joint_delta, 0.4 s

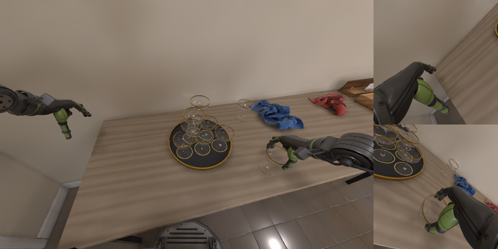R joints 67 99 -77 132 -115 49 -142, 366 -361 100, -1 0 -100, 99 11 -1, 76, tips 15 4 124, 24 94 125, 6 95 125, -10 40 63, -21 40 57. L joints 92 89 -79 113 79 -68 26, 442 420 202, 1 1 -100, -100 0 -1, 96, tips 15 12 123, 24 -105 124, 7 -106 125, -10 -40 66, -21 -40 59. Torso joints 372. Base. Head 0 45. Camera 101 0 543, 71 0 -71, 0 -100 0

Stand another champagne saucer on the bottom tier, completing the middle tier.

R542483580513567607516485t500516500i499489501m500494500r500500495l500501497 Lt500500500i500500500m500499500r500500500l501500499
